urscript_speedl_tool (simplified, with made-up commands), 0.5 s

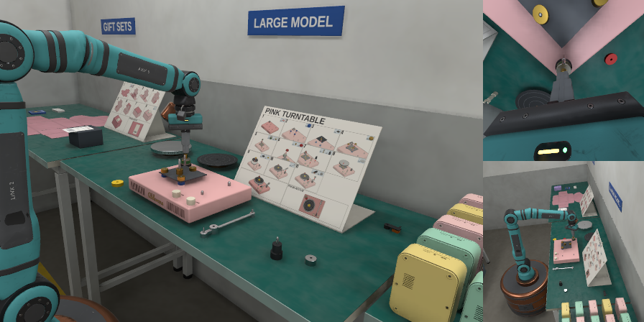R -182 348 1207, 0 100 0, -97 0 -24, 0. Base. Camera 460, 1 30 95, 100 -3 0

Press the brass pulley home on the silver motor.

speedl(in_tool([0.001, 0.002, 0.042, 0.00, 0.00, 0.00]), a=5)
rq_move(255)
set_base([0.000, 0.000, 0.000])
